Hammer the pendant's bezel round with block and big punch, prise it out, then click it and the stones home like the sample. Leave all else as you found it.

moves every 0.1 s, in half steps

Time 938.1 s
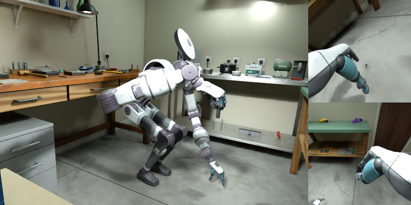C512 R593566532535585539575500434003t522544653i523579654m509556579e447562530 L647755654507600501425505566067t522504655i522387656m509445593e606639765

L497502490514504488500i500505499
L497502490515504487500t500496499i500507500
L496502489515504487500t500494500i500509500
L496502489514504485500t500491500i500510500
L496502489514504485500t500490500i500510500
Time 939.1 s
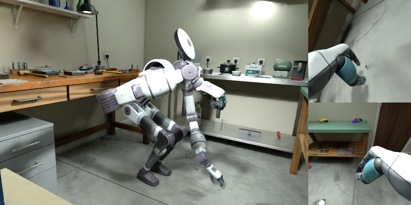C512 R593565532535585539575500434003t522544653i523579654m509556579e447562530 L647756649534591526431505572028t521476653i522410655m509445593e601646751

L496504489515504487500i500501500m499500500
L497502490514504485500t500499500
L497504490514504485500t500498500i500501500
L498504489515504487500t500495499i500505499m500500498
L496504489515504487500t500497500i499500500m501500500
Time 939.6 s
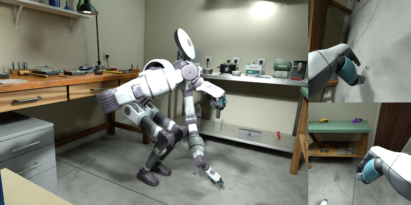C512 R593566532535585539575500434003t521544653i523579654m509556579e447562530 L647757647546581536435503576025t522474653i523413655m508446592e598649743

L497504490514504485500i500498500
L496504489514504485500
L497504490515504487500i500499500
L497502490514502488500e498506469
L499502494508502491500
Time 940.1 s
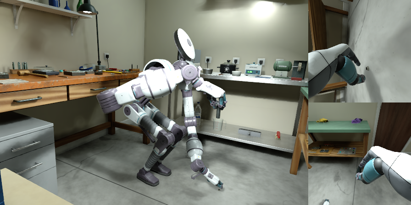C512 R593566532535585539575500434003t521544653i523579654m509556579e447562530 L646758645557569545437501578024t522473653i522412655m509445593e595651734

L500502496506502494500
L499502498
L500500500502500499500
L500500500
hold
hold
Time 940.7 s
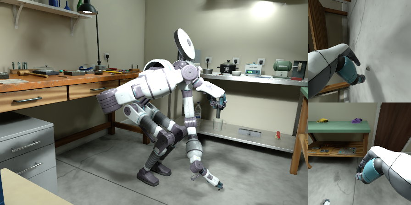C512 R593566532535585539575500434003t521544653i523579654m509556579e447562530 L646758644559566547438500578024t522473653i522412655m509445593e595652732

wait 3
Lt500499500
L503502501t500495499i500503499m500500499
L504506502t500498500i500501500m499500500
L505508501t500499500
L505508501t500497500i500503500m500500499
L505508501t499500500i500500501m500500501
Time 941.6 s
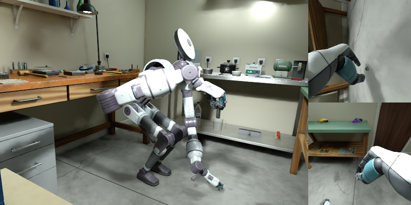C512 R593566532535585539575500434003t521544653i523579654m509556579e447562530 L647759645559566547438500579020t522469653i523413654m508446592e595652731

L506508503t500499500i500501500m500500501
L508508502t500502500
L505510501
L503510501
L503510501
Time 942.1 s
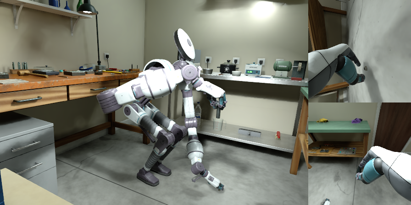C512 R593566532535585539575500434003t521544653i523579654m509556579e447562530 L649762645559565547438500578020t521470653i523414655m508446593e596652729

L500510500
Rt504526490 L499510498
L500510500
L501510502
L498508501
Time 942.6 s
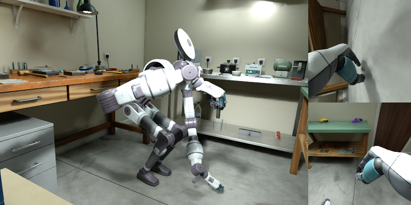C512 R593566532535585539575500434003t521544653i523579654m509556579e447562530 L649765645559566547438500578020t521470653i523414655m508446593e595652727

L500506500
L500506500
L500506500
L500504500
L500500500i500499500
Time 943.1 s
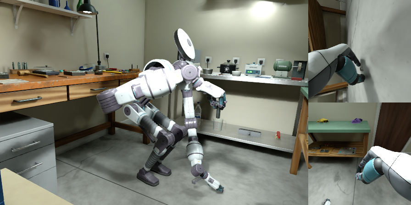C512 R593565532535585539575500434003t521544653i523579654m509556579e447562530 L649766645559566547438500578020t521471653i523414654m508446593e595652726

hold
hold
Li500499501
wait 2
L500500500498502501500
L500500500497502499500t500498500i500502500
L500500500496500498500t500495500i501506500
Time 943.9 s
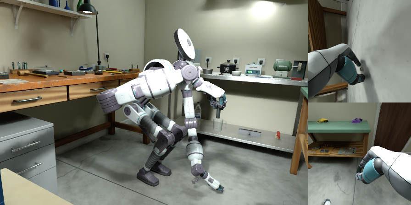C512 R593565532535585539575500434003t521544653i523579654m509556579e447563530 L649766645560566545439502579019t521470653i523415655m508446593e595652727

L500500500496500498500i501507500
Rt505526490 Lt500495500i500507500
L500502500497500499500t500496500i500507500
Lt501496500i501507500
L501502502500500500500t501495500i501507499
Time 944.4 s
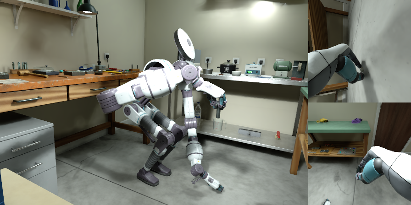C512 R593565532535585539575500434003t521544653i523579654m509556579e447562530 L649766645561566544439504579009t521464653i523424656m508446593e595652727

Lt501495500i501509499
L499502503t500495500
Lt500495500i501508499
Lt500499500i501505499
Lt501496498i502509497m500500498
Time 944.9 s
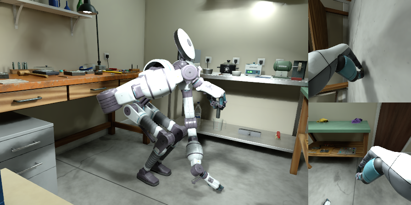C512 R593565532535585539575500434003t521544653i523579654m509556579e447562530 L649766645561566544439504579003t521460654i524428656m508446593e595652727

Lt501492497i502512496m500501496
Lt501490497i502512496
Lm500500496
Lm500500496
L499500503m500500496
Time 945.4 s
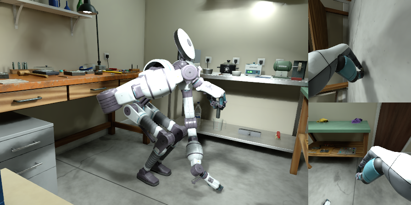C512 R593565532535585539575500434003t521544653i523579654m509556579e447563530 L649766645561566544439504579001t521459653i524429656m508446586e595652727

L499498503499500503500t502491498m500500496
L499496503495500507500t502492498i502510497m500500496
L500492504491500512500t502495499i501506498m501500496
L503490505486500520500t502495499m500499497
L505490504483502526500t502495499i501505499
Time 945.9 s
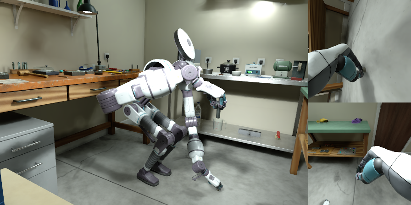C512 R593565532535585539575500434003t521544653i523579654m509556579e447563530 L649764646552576538438503579000t522455652i525434654m509445581e597651734

L506490503479502528500t501495499i501506499m500499498
L505490504479500528500t500496499i501505499
L506492506479500528500t500495499i501506498
L507494505477500529500t499503501i499497501m500501514e537478544
L506496503482502524500t499499501i499498501
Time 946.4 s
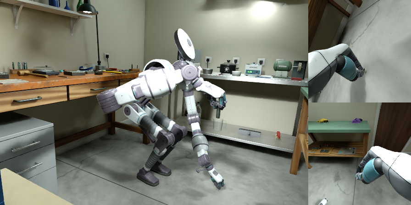C512 R593566532535585539575500434003t521544653i523579654m509556579e447563530 L649763646531593521438503579000t522455653i525436654m509446587e604646747

Lt500498501
Lt500496500
L500500500t500499500i500499500
L501498502t500503500i499493500
L501496502t500507500i499490500
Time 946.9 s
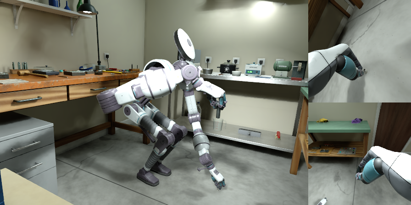C512 R593565532535585539575500434003t521544653i523579654m509556579e447563530 L650762646528594519439502579000t521454653i524431655m509446593e606645750

L501494502496500505500t500510500i498488500
L504492502493500511500t500510500i499490500
L505492504488500516500
L507494505485500522500t500503500
L507496505481500527500
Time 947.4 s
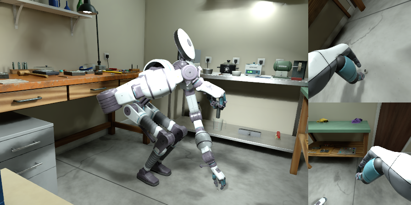C512 R593565532535585539575500434003t521544653i523579654m509556579e447563530 L650761646514599509438501579012t521465653i523419655m509446593e611642754

L508496507477500529500
L508498507477500532500
L510500506477500532500
L508502507477500532500
L509502508477500532500
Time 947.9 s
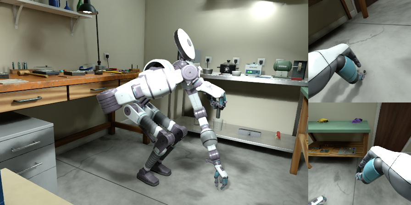C512 R593566532535585539575500434003t521544653i523579654m509556579e447563530 L650761647486598488438501579013t521465653i523419655m509446593e622635759

L509500508477500532500
L509502508478500534500
L511504507478500534500
L511502507477500532500
L509504508478500531500e550482451
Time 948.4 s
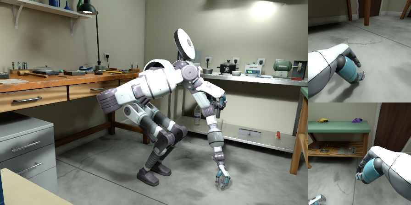C512 R593566532535585539575500434003t521544653i523579654m509556579e447562530 L651761648459585468438500578013t521465653i523419655m509446593e641626752

L511504507478500531500e534494446
L507504505480502530500e518504446
L506504503483502526500e504512451
L504502502488500519500
L503500501491500512500
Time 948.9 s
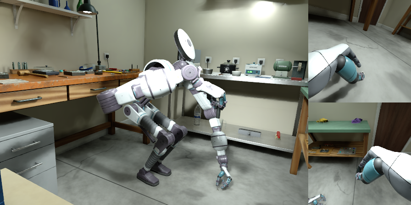C512 R593566532535585539575500434003t521544653i523579654m509556579e447563530 L652761649442568455438498579013t521465653i523419655m509446593e645627740

L501500502495500507500
hold
hold
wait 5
L497502499
L495504499
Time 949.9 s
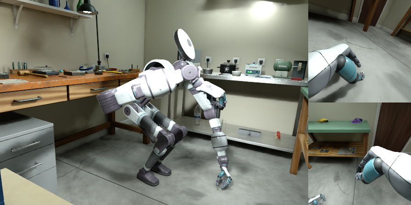C512 R593566532535585539575500434003t521544653i523579654m509556579e447563530 L652761649440566455438498579013t521465653i523419655m509446593e644628738

L493506495
L493506495
L491506496
L491506496
L493504495
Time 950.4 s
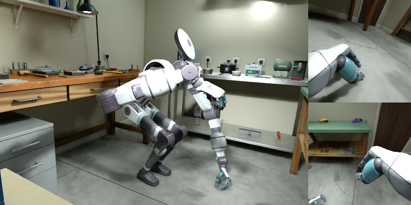C512 R593566532535585539575500434003t521544653i523579654m509556579e447563530 L650762648440566455438498579013t521465653i523419655m509446593e642629737

L494506497
L495508499
L496508498
L500508500
L500510500
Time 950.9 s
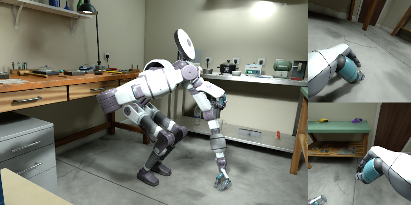C512 R593565532535585539575500434003t521544653i523579654m509556579e447563530 L649764647440566455438498579013t521465653i523419655m509446593e641631735

L500510500
L497506499
L500506500
L501506502
L500500500
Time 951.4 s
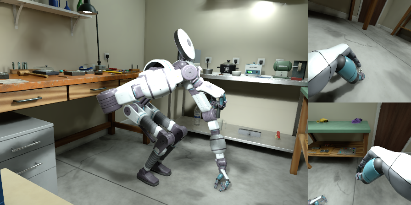C512 R593565532535585539575500434003t521544653i523579654m509556579e447563530 L649766647440566455438498579013t523466653i523419655m509446593e640632733

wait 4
Lt498500500
Lt499498500i500501500
L498500501t499494500i500505500
L498498501
Lt499494500i500505500
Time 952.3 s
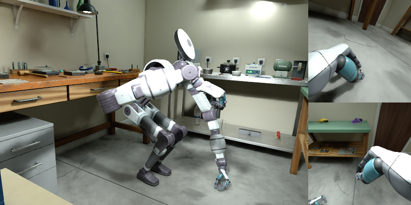C512 R593566532535585539575500434003t521544653i523579654m509556579e447563530 L649766647440566455438498579007t521461653i523423655m509446593e640632734

L502500499t500495500i501505500
Lt500495500i500505500
Lt500495500i501505500
Lt500498499i500502499
Lt500498499i500502499m500500498
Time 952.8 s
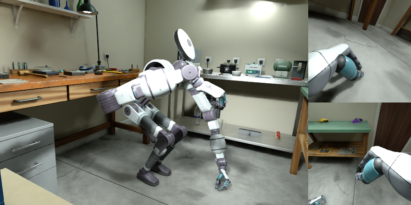C512 R593565532535585539575500434003t521544653i523579654m509556579e447563530 L649765647440566455438498579000t521457654i524427655m509446593e640632734

Lm500500496
L500502500
Lm500500497
hold
L498502501
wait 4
L500500500
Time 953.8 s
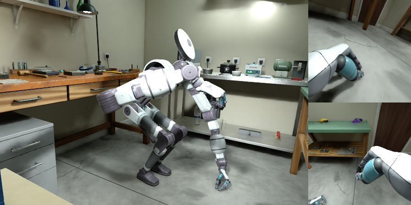C512 R593565532535585539575500434003t521544653i523579654m509556579e447563530 L649766647440566455438498579000t522457653i524427655m509445588e640632734

L500496500502500496500
L497494499508500491500
L496492498515500482500
L495490496518500476500t500497499i501503499
L494490497521500472500
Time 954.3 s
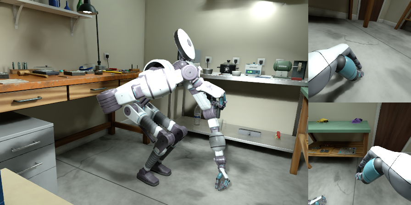C512 R593566532535585539575500434003t521544653i523579654m509556579e447563530 L649765647449577462438498578000t522456653i524429655m509446588e642628743

L493490495523500471500i500501500
L493492495523500471500
L494494494523500471500
L495496496521500472500t500500501i500501501m500500505
L496498498512500481500t500498501i501503501
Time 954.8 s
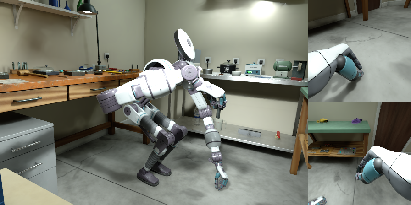C512 R593566532535585539575500434003t521544653i523579654m509556579e447563530 L648763646472594480438498578000t522454653i524429655m509446589e632631755

Lt500497500i501505500
Lt500495500i501505499
L501500497t500499500i500503499
Lt500498499i500503499m500500498
L500498500m500500497
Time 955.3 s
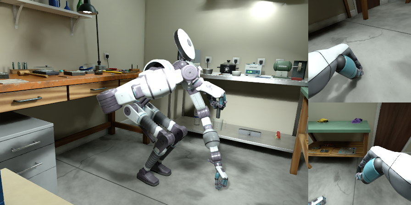C512 R593565532535585539575500434003t521544653i523579654m509556579e447563530 L648763646475595482438498578000t522452653i525434655m509446593e629632756

L498492501m500500496
L497488502502500496500
L493490504506500487500m500500498
L487496510510500478500
L485504513514502471500
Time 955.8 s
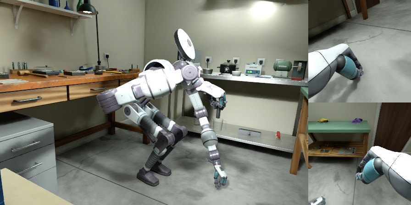C512 R593566532535585539575500434003t521544653i523579654m509556579e447563530 L647761648483598486438500578000t522452653i525434655m509445588e622634760

L487508514514500469500
L491508512515500473500
L492506509510500481500
hold
L497502502502500496500
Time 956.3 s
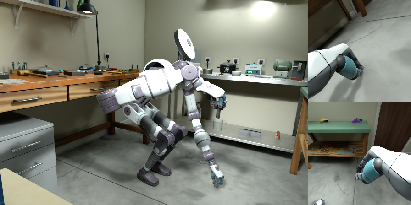C512 R593565532535585539575500434003t521544653i523579654m509556579e447563530 L646763651502600496438504579000t522452653i525434655m509445588e605640762

Lt500498500
hold
hold
Lt500499500i500501500
Lt500508502i499489503
